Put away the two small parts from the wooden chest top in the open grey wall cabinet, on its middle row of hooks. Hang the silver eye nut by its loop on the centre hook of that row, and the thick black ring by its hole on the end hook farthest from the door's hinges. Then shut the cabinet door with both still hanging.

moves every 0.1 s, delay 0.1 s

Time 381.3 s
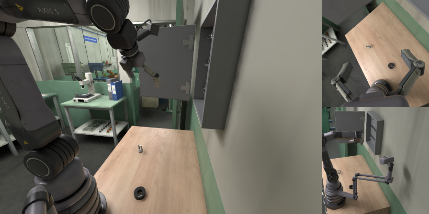C520 R489515348520574565587518454092

hold
R499504506500497500500
R497511515500492501500
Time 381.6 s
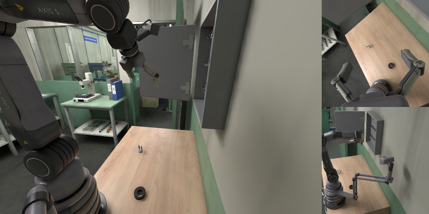C520 R489515348519574565587518454092

R495519524500487501500
R494523529501483501500
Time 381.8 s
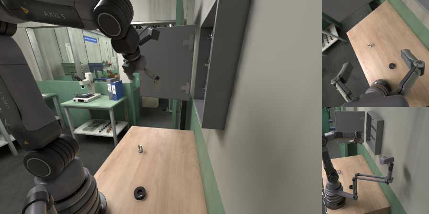C520 R488518352514574566590518460092

R494526530501481502500
R494528529501480502500
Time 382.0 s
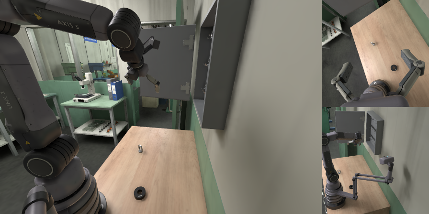C520 R487523358505573568594519473092

R495529528502480502500
R496529527502480502500
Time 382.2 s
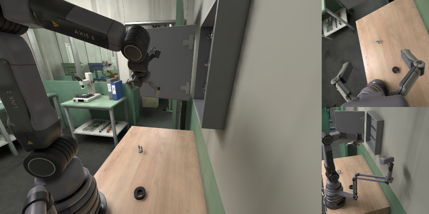C520 R486529364494573568597521487092

R496529525502480502500
R496529524502480503500
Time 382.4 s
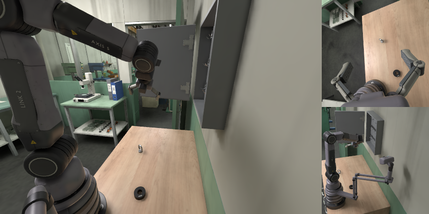C520 R485535370483572567597522501092

R496530523503480503500
R496530522503481502500
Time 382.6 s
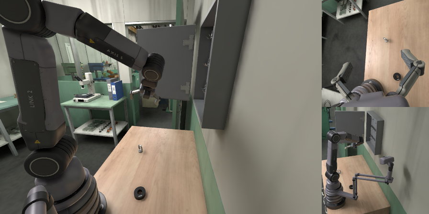C520 R484541375471570565596524516092

R496531521503481502500
R497531521503480502500
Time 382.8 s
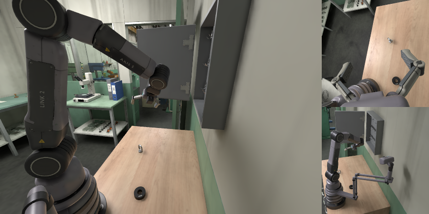C520 R483547380462569562592525529092

R497532521503480503500
R496532520503481503500
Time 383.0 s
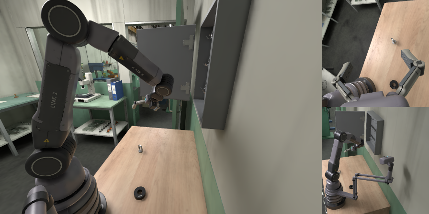C520 R483554384452566557586526543092

R496532519504481502500
R496533519504481502500
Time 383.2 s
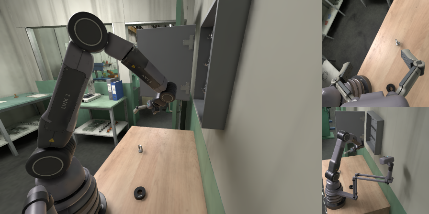C520 R482561388443564551579527555092

R496534519504481502500
R496534518504480502500
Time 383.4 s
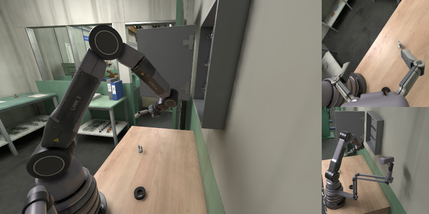C520 R481568392435562544570526566092

R496533518504480502500
R495533518504481502500
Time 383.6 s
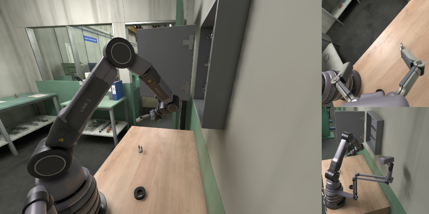C520 R480575396428559536559525577092

R495533518504481502500
R495534517504481502500
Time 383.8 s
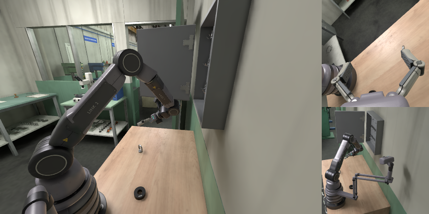C520 R479582400423557527548523585092

R495533517505481502500
R494532518505481502500
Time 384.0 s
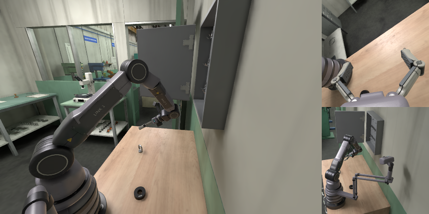C520 R478589403419556518535521591092

R494531518504480502500
R494530518504480501500
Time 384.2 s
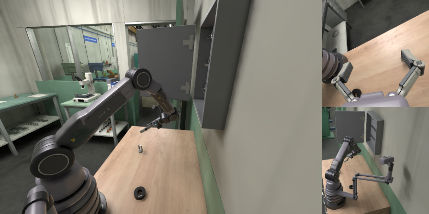C520 R477595407416554508521518596092

R494529518505481501500
R493528518505481501500
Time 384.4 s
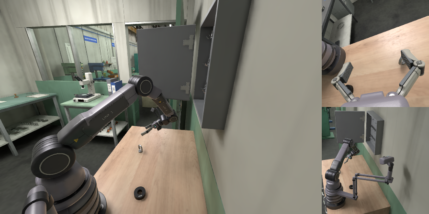C520 R476601411415553497507516599092

R493527517504481500500
R493526517504481500500
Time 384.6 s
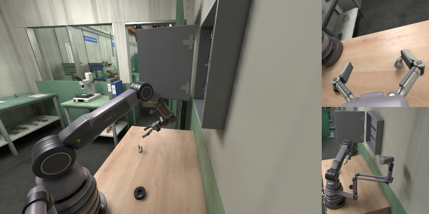C520 R474607415416553487493512599092

R494526517504481500500
R494525516505481500500
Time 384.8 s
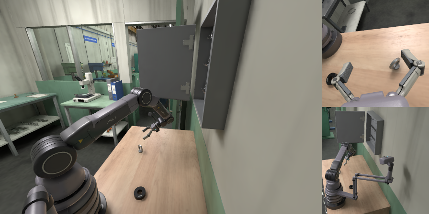C520 R473613418418553477479509597092

R493524515505480500500
R493524514504480500500
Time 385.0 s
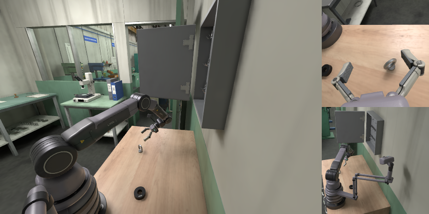C520 R471618422422554468465506594092

R494523511504482500500
R495521509504483500500
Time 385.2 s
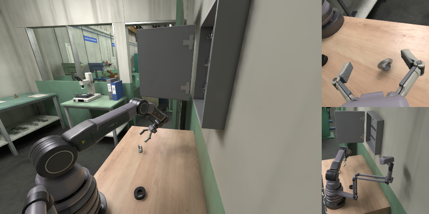C520 R470623424428555458452504588092

R496518506503485500500
R497516504502488500500
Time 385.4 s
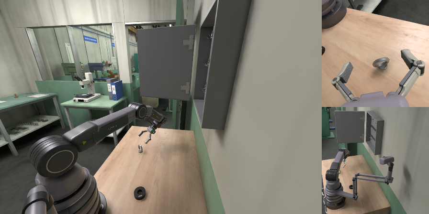C520 R469627426433556451442501581092

R498511502502492500500
R499505501
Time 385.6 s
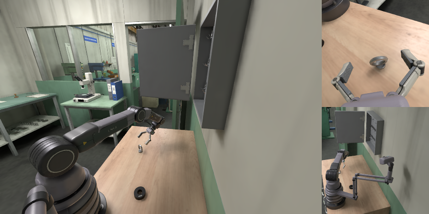C520 R468630427437557447436500577092

hold
hold
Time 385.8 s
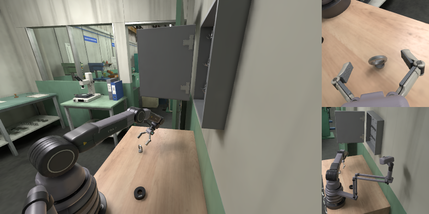C520 R468631427438557446434500576092

R497510498500500500500
R495519495500499500482
R494524494
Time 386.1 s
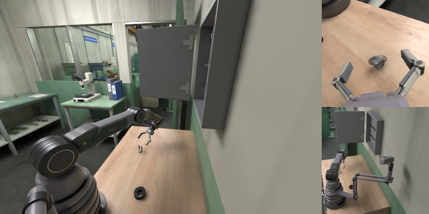C520 R468632427438557446434500576092

R495523495
R496519497
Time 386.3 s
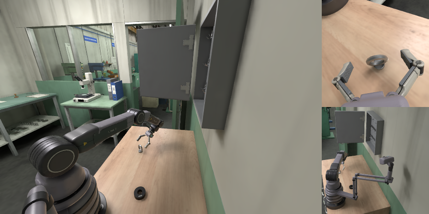C520 R467637425438557446434500575089

R497514498
R499507499
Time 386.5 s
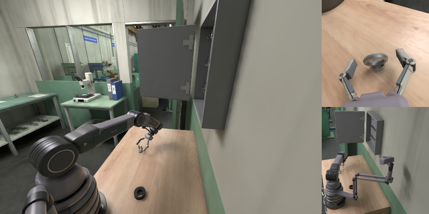C520 R466641424438557446434500575075

hold
hold
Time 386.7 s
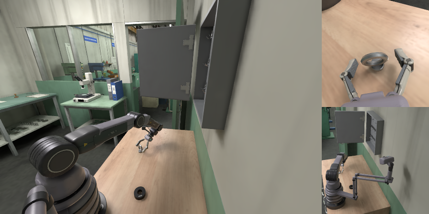C520 R466643424438557446434500575074

R500500500500500500460
R500500500500500500460
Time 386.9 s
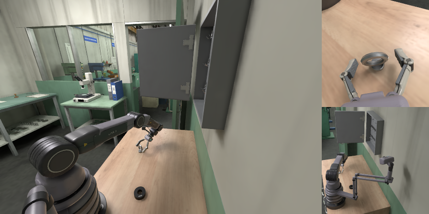C520 R466643424438557446434500575074

R500500500500500500460
R500500500500500500460
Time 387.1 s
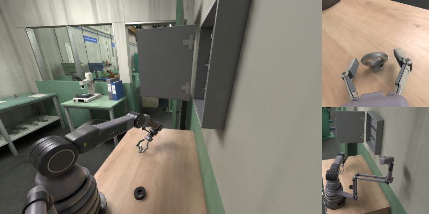C520 R466643424438557446434500575069

R500500500500500500460
R500500500500500500460
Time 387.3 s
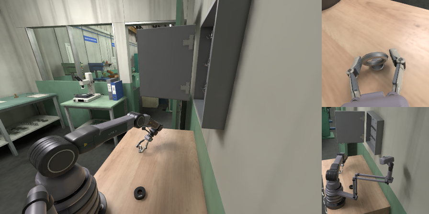C520 R466643424438557446434500575052

R500500500500500500490
R500500500500500500490
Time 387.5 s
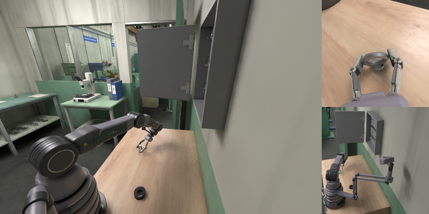C520 R466643424438557446434500575050

R500500500500500500490
hold
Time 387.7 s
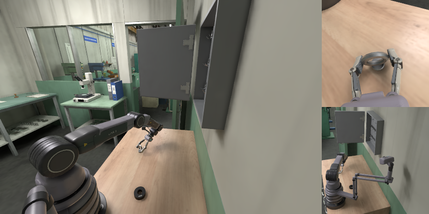C520 R466643424438557446434500575050

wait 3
R499493497500495499500
R499485492500490499500
R499479486501485498500
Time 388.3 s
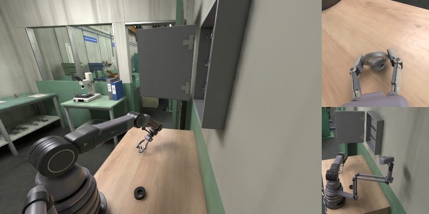C520 R465642424440557444432500573050

R499477481501483498500
R498476477500481498500
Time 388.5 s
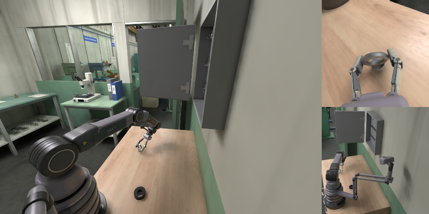C520 R465638421446559439425500566050

R499477475500481499500
R500478472500481499500
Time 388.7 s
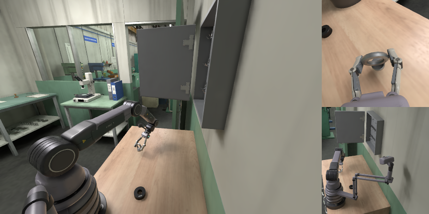C520 R465633416456559433417501556050

R500478471500481499500
R501476470500480499500
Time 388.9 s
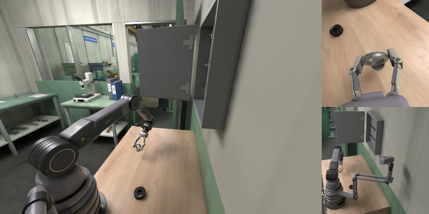C520 R465629411466560428410502544050

R502475470500480499500
R503473470500480499500
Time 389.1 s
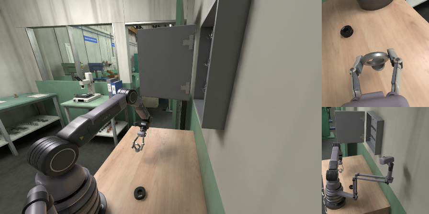C520 R465624404477560424405503531050

R505471471500481499500
R507469472501481499500
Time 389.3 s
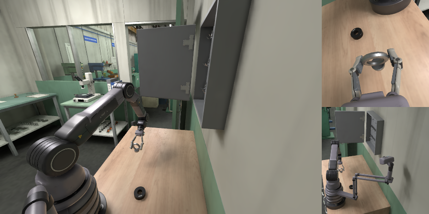C520 R466619398489560421401503517050

R508466473501481500500
R510464475501481500500
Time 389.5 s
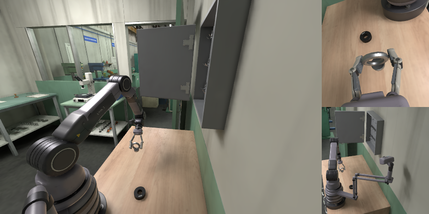C520 R467613392500561421400504503050

R513461477501481500500
R516459479501481500500
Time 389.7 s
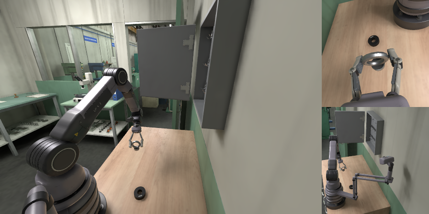C520 R469606386511562422401504490050

R519456482501481500500
R522454486501481500500
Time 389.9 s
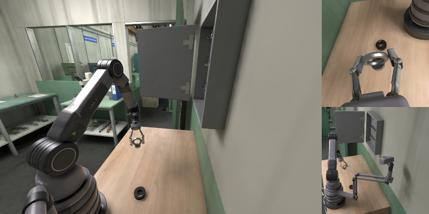C520 R472597382521562425403504476050

R524452490500482500500
R526451493500483500500
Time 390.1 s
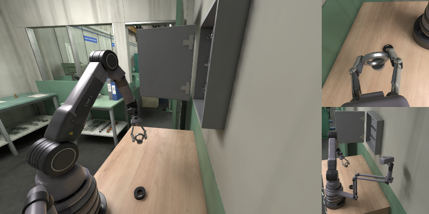C520 R477588379531563429407504463050

R528451495500483501500
R529452497500484501500
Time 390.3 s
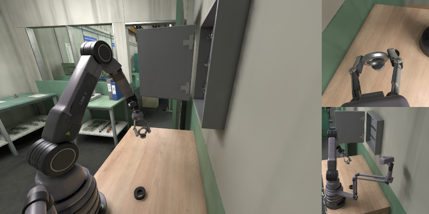C520 R482578377540563433413504452050

R529452499500485500500
R529452500500485500500
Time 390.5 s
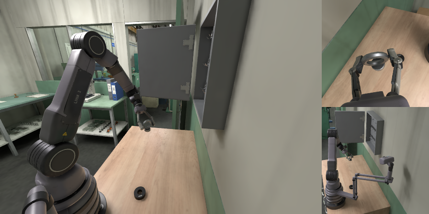C520 R488568376547564439419503442050

R529453500500485500500
R530453501500485499500
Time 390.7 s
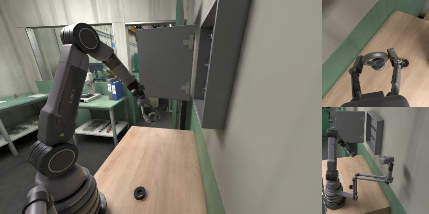C520 R494558376553564444426503433050

R530452501500485499500
R530453501499485499500
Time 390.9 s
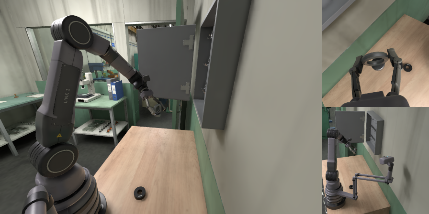C520 R500548376559564450433503426050

R531453500499485499500
R531454500499485499500
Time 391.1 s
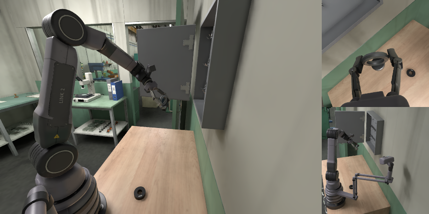C520 R507538376564563456441503419050

R532453500499485499500
R533455500498484498500
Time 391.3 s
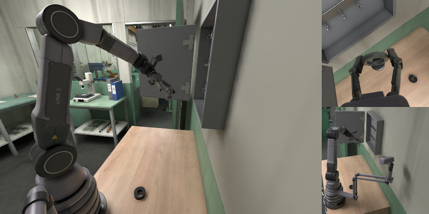C520 R513528376569563463450503413050

R534457500498483498500
R533462499498483497500
